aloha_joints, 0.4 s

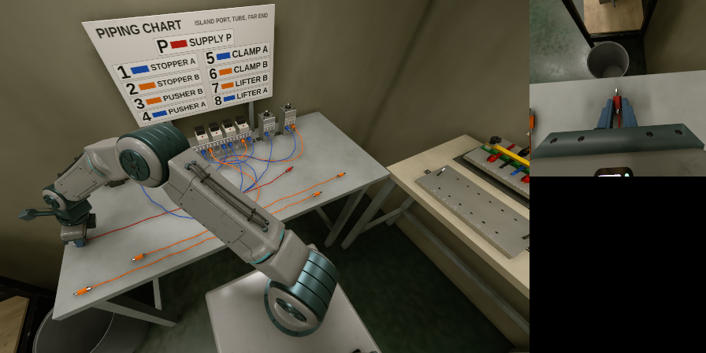R joints -33 52 24 77 -3 36 -44, 478 545 15, -1 41 -91, 100 2 0, 14. Torso joints 480. Base. Head -24 49. Camera -6 118 638, 60 -27 -76, -41 -91 0
[-0.573, 0.911, 0.425, 1.342, -0.051, 0.626, -0.765, 0.13, 0.480, 0.000, 0.000, 0.000, -0.421, 0.859]

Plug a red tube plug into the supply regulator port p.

[-0.570, 0.875, 0.423, 1.352, -0.045, 0.643, -0.745, 0.00, 0.480, 0.000, 0.000, 0.000, -0.421, 0.859]
